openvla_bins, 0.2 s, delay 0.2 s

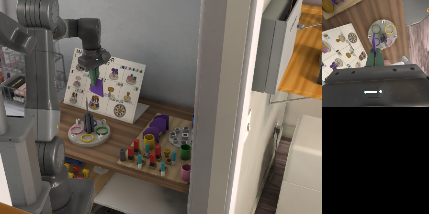R -257 -98 1775, -1 84 54, -65 41 -64, 3. Base. Camera 1126, 1 -84 -55

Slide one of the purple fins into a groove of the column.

111 138 138 128 133 132 0 128 128 128
